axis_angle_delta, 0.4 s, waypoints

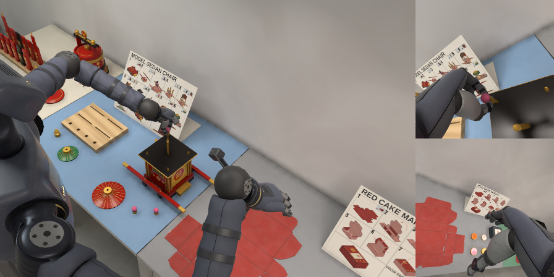R 541 -300 549, 0 0 -100, 100 0 0, 96, tips 15 -12 123, 21 106 124, 4 106 125, -13 107 122, -28 104 102. L 561 344 221, -1 0 -100, -79 -61 1, 3, tips 15 -35 124, 16 -61 125, 6 -45 63, -10 -43 56, -22 -42 51. Camera 160 -680 1353, 34 59 -73, 89 -45 6

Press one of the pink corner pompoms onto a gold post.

right position: 0.0 0.0 0.0; rotation: 0.03 0.01 -1.00 0.9
left position: 0.2 0.1 -0.8; rotation: 0.42 -0.87 -0.25 0.3; gripper: 0.0; thumb: 0.2 -1.8 -0.6; index: 0.2 1.6 -0.6; middle: 0.0 0.0 0.0; ring: 0.0 0.1 0.0; little: 0.1 0.1 0.0
